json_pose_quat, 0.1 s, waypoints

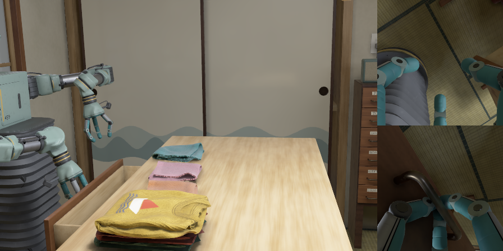R 487 -234 725, 39 0 -92, -49 85 -20, 0, tips 0 -7 146, 6 2 144, -4 2 146. L 393 185 860, 24 0 -97, 97 0 24, 63, tips 0 40 146, 35 -20 147, -34 -20 147. Base. Camera 1155 -1625 1290, -20 96 -20, 98 19 -3
{"right": {"position": [0.487, -0.234, 0.725], "rotation": [0.193, -0.270, 0.942, -0.054], "gripper": 0.000, "thumb": [0.000, -0.007, 0.146], "index": [0.006, 0.002, 0.144], "middle": [-0.004, 0.002, 0.146]}, "left": {"position": [0.393, 0.185, 0.860], "rotation": [0.087, 0.702, 0.702, 0.086], "gripper": 0.063, "thumb": [0.000, 0.040, 0.146], "index": [0.035, -0.020, 0.147], "middle": [-0.034, -0.020, 0.147]}, "base": [0.000, 0.000, 0.000]}

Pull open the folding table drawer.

{"right": {"position": [0.476, -0.234, 0.725], "rotation": [0.198, -0.268, 0.941, -0.054], "gripper": 0.025, "thumb": [0.000, 0.015, 0.132], "index": [-0.018, -0.010, 0.125], "middle": [0.023, -0.013, 0.121]}, "left": {"position": [0.393, 0.185, 0.861], "rotation": [0.088, 0.702, 0.702, 0.087], "thumb": [0.000, 0.040, 0.147], "index": [0.034, -0.020, 0.147]}, "base": [0.001, 0.000, 0.000]}
